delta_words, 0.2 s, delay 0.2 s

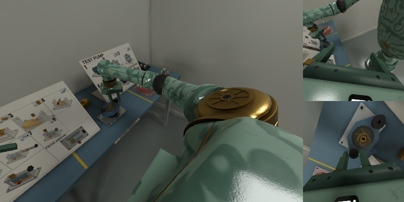R -216 470 500, 0 100 0, -98 0 -20, 33. L -298 274 62, 72 46 52, 39 35 -85, 110. Base. Camera 552, 0 69 73, 100 0 0

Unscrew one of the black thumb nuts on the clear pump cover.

R up 1 cw 43 close 1 L right 0 B500500500
